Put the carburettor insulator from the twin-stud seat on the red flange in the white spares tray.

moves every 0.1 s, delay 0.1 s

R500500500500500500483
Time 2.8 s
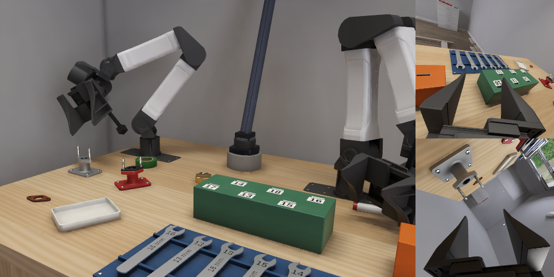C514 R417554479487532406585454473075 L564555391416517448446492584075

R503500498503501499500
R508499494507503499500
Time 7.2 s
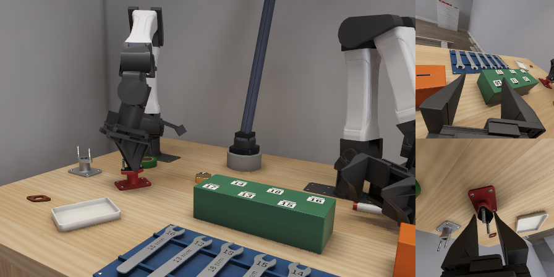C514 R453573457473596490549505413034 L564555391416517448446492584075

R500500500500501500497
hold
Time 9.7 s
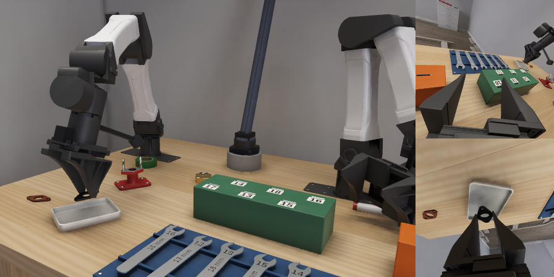C514 R440574413484596476585501447031 L564555391416517448446492584075

R499519501
hold
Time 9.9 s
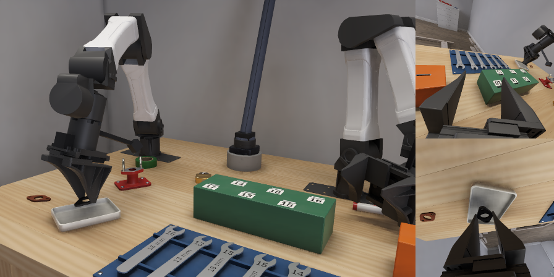C514 R440576414484596477586501449031 L564555391416517448446492584075

R500513499
R500518497500500500500
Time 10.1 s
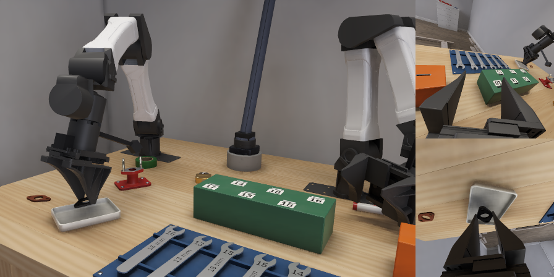C514 R440576413484596476586501449031 L564555391416517448446492584075

R501523494499502502500
R501529494498502503500
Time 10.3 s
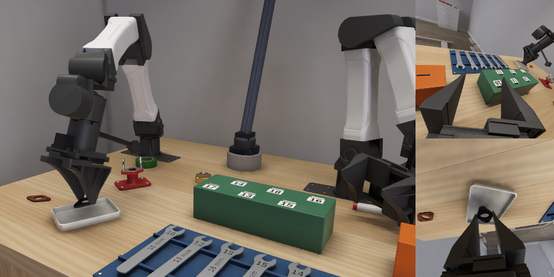C514 R439576413484596475586501449031 L564555391416517448446492584075

R501532496
R500530498
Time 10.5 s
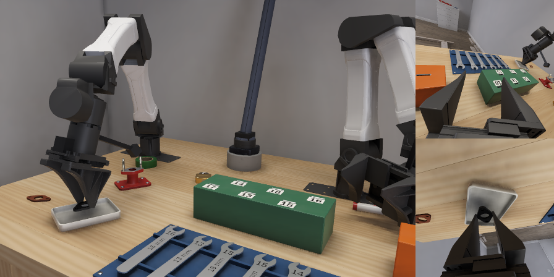C514 R440579412484595474586501449031 L564555391416517448446492584075

R500525498
R500520498
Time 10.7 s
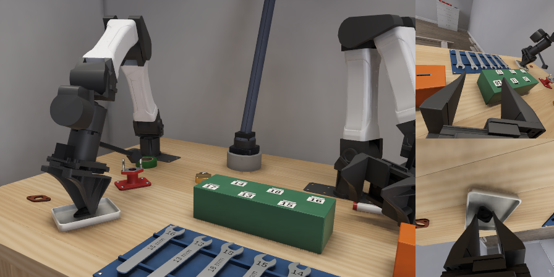C514 R440581413483595474586501449031 L564555391416517448446492584075

hold
R501518500
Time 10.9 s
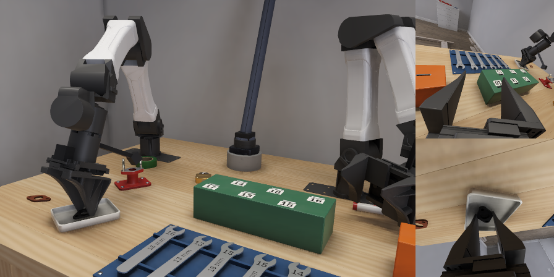C514 R440581412483595473586501449031 L564555391416517448446492584075

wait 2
R501506500500501501510
R501496499499500500505
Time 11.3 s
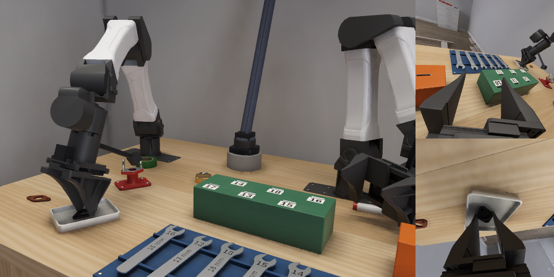C514 R440581412483595473586501449036 L564555391416517448446492584075

R501488497497500501500
R500480497496500501500
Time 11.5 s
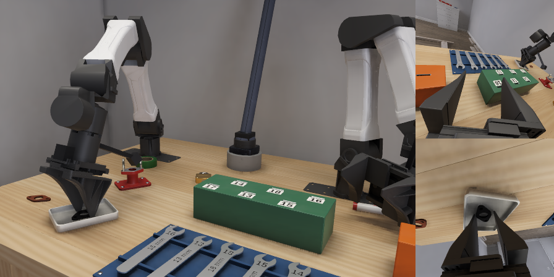C514 R440581411483595473586501449036 L564555391416517448446492584075

R500474499498500500500
R501465502500500500528
R503446506
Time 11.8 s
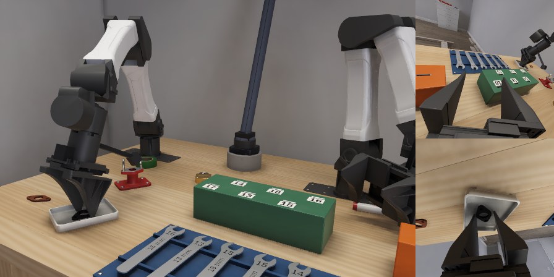C514 R440580412483595474586501449047 L564555391416517448446492584075

R506428509
R511420519
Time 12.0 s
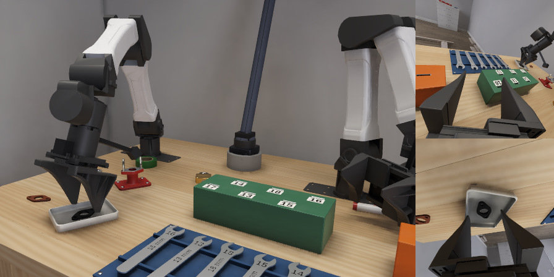C514 R440575412483595474586501449064 L564555391416517448446492584075

R515420527
R516438527
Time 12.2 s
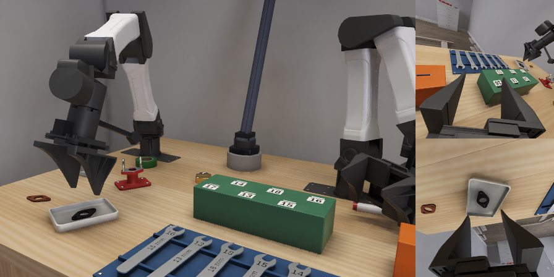C514 R441564413483594472586500449064 L564555391416517448446492584075

R513460523
R507479516
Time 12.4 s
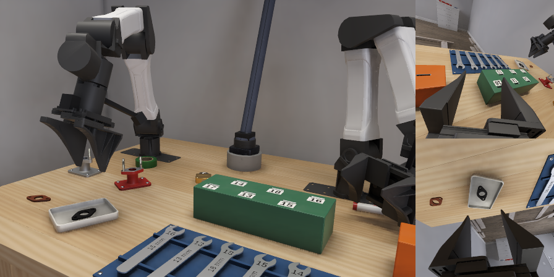C514 R443556417483594470587500450064 L564555391416517448446492584075

hold
hold
